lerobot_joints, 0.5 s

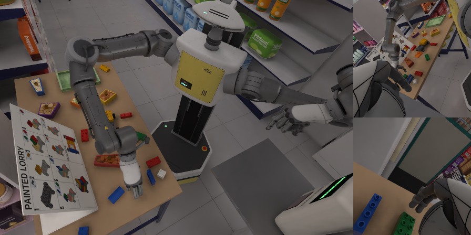R joints 95 41 -106 91 -97 26 -151, 616 14 42, 0 0 -100, 65 76 0, 75, tips 11 5 134, 25 97 136, 7 97 135, -10 44 71. L joints -35 86 89 131 145 -94 -16, 270 398 378, 0 1 -100, -42 91 1, 55, tips 11 -2 134, 16 -100 136, 7 -47 80, -11 -44 71. Torso joints 613. Base. Camera 839 191 867, -60 -20 -77, -49 85 16
{"right_j1.pos": 94.9, "right_j2.pos": 40.6, "right_j3.pos": -105.7, "right_j4.pos": 90.6, "right_j5.pos": -97.2, "right_j6.pos": 25.7, "right_j7.pos": -151.2, "right_grip.pos": 73, "right_thumb_x.pos": 11.2, "right_thumb_y.pos": 5.3, "right_thumb_z.pos": 133.6, "right_index_x.pos": 25.2, "right_index_y.pos": 96.9, "right_index_z.pos": 135.6, "right_middle_x.pos": 7.0, "right_middle_y.pos": 96.5, "right_middle_z.pos": 135.3, "right_ring_x.pos": -10.5, "right_ring_y.pos": 43.6, "right_ring_z.pos": 71.3, "left_j1.pos": -34.8, "left_j2.pos": 86.4, "left_j3.pos": 88.8, "left_j4.pos": 130.7, "left_j5.pos": 145.3, "left_j6.pos": -93.8, "left_j7.pos": -15.6, "left_grip.pos": 53, "left_thumb_x.pos": 10.6, "left_thumb_y.pos": -2.0, "left_thumb_z.pos": 133.8, "left_index_x.pos": 16.2, "left_index_y.pos": -99.7, "left_index_z.pos": 135.5, "left_middle_x.pos": 6.6, "left_middle_y.pos": -46.7, "left_middle_z.pos": 80.2, "left_ring_x.pos": -11.1, "left_ring_y.pos": -43.8, "left_ring_z.pos": 71.3, "t1.pos": 613.4, "forward.pos": 0.0, "left.pos": 0.0, "turn_left.pos": 0.0}

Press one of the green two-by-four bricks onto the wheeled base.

{"right_j1.pos": 93.1, "right_j2.pos": 39.0, "right_j3.pos": -106.5, "right_j4.pos": 89.2, "right_j5.pos": -100.2, "right_j6.pos": 24.3, "right_j7.pos": -149.2, "right_grip.pos": 54, "right_thumb_x.pos": 13.0, "right_thumb_y.pos": 15.4, "right_thumb_z.pos": 133.6, "right_index_x.pos": 25.1, "right_index_y.pos": 88.7, "right_index_z.pos": 135.6, "right_middle_x.pos": 7.0, "right_middle_y.pos": 86.3, "right_middle_z.pos": 135.3, "right_ring_x.pos": -10.5, "right_ring_y.pos": 43.5, "right_ring_z.pos": 71.1, "left_j1.pos": -34.8, "left_j2.pos": 86.3, "left_j3.pos": 88.8, "left_j4.pos": 130.8, "left_j5.pos": 145.3, "left_j6.pos": -93.8, "left_j7.pos": -15.7, "left_grip.pos": 53, "left_thumb_x.pos": 10.2, "left_thumb_y.pos": -2.7, "left_thumb_z.pos": 133.8, "left_index_x.pos": 16.2, "left_index_y.pos": -99.7, "left_index_z.pos": 135.6, "left_middle_x.pos": 6.6, "left_middle_y.pos": -46.7, "left_middle_z.pos": 80.3, "left_ring_x.pos": -11.1, "left_ring_y.pos": -44.1, "left_ring_z.pos": 70.5, "t1.pos": 614.0, "forward.pos": 0.0, "left.pos": 0.0, "turn_left.pos": 0.0}
